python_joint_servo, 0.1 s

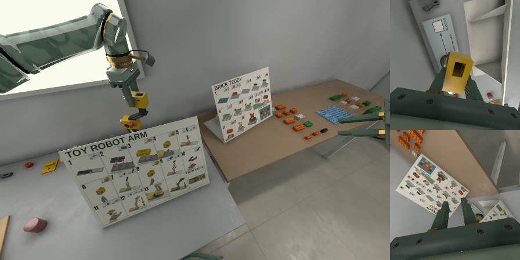R joints 109 98 -89 114 -90 66 87, 477 -422 302, 57 40 -72, -82 18 -55, 27. L joints 114 37 -92 78 -125 123 -93, 584 246 304, -1 3 -100, -100 2 1, 38. Torso joints 253. Base. Head 3 46. Camera 183 4 568, 70 3 -72, 5 -100 0
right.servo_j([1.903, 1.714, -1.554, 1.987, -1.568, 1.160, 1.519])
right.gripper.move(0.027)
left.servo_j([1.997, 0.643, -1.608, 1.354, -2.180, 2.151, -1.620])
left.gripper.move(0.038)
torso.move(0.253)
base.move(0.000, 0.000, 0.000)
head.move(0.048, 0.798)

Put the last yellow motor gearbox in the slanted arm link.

right.servo_j([1.903, 1.715, -1.554, 1.989, -1.568, 1.161, 1.520])
left.servo_j([1.969, 0.591, -1.603, 1.297, -2.184, 2.119, -1.610])
left.gripper.move(0.000)
